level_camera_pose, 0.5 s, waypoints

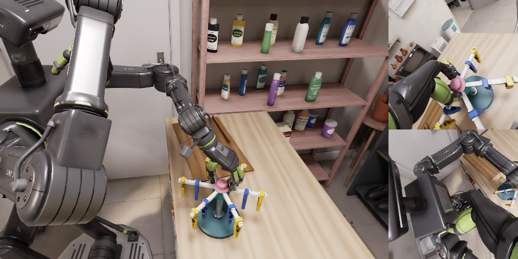R -275 232 523, -82 57 -1, 41 60 69, 49, tips 15 15 124, 21 79 125, 4 79 125, -12 80 122, -27 82 110. L 97 576 516, 1 100 0, -94 1 33, 44, tips 17 -17 124, 23 -76 125, 6 -76 125, -10 -41 61, -22 -40 55. Base. Camera 759, 1 59 81, 100 -2 0
R431558381418557499541560569049t500500500i500500500m500500500r500500500l500500500 L524644379501600500406501533044t500500500i500500500m500500500r500500500l500500500 B500500500

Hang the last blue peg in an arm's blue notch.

R431558381418557499541560569050 L524638380501600500406501533043t498499500m501501500r500500504l500500504
